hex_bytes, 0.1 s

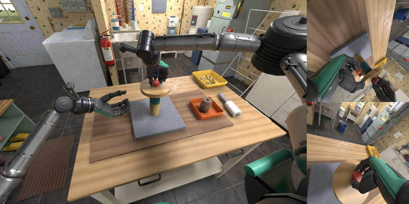R 9 304 483, 0 100 1, 42 -1 91, 30, tips 17 25 124, 22 69 125, 3 71 126, -13 63 122, -28 65 109. L -123 333 401, 86 -13 49, -3 -98 -20, 42, tips 15 -18 124, 21 -75 125, 4 -75 125, -13 -76 122, -27 -77 109. Base. Head -19 40. Camera 555, 1 67 74, 100 -1 0

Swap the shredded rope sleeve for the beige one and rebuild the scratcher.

8047FD805800800800A687FB7F080180380E80180080080080080E80080080E800800800800800800800901800800800800800800800800800800800800800800800800800800800800
